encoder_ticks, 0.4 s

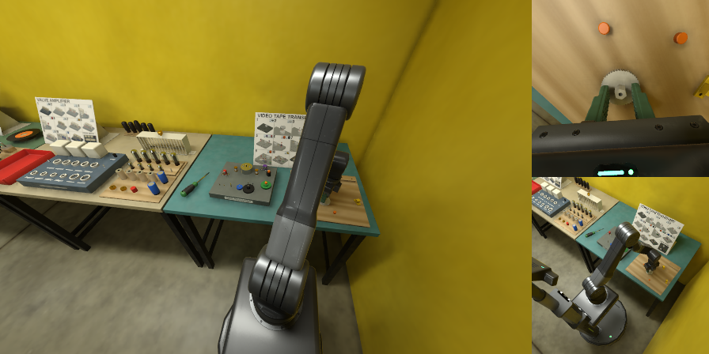R joints 16 45 94 0 41 -78, 493 -191 873, 0 0 -100, 88 -48 0, 31. Torso joints 481. Base. Head 8 43. Camera -86 11 1527, 72 10 -69, 14 -99 0
2229,2558,3120,2049,2511,1166,31,481,0,0,2048,2140,2543

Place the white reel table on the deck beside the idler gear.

2229,2563,3119,2049,2507,1165,0,481,0,0,2048,2139,2543
